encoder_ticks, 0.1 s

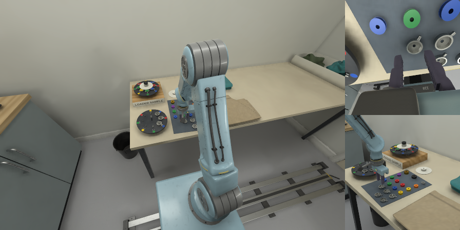R joints -7 30 -10 119 0 37 -17, 499 -5 51, 1 0 -100, -4 -100 0, 35. Torso joints 453. Camera 17 166 639, 65 -15 -74, -23 -97 0
1968,2388,1936,3398,2052,2465,1857,35,453

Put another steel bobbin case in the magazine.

1980,2400,1940,3407,2053,2440,1843,35,453
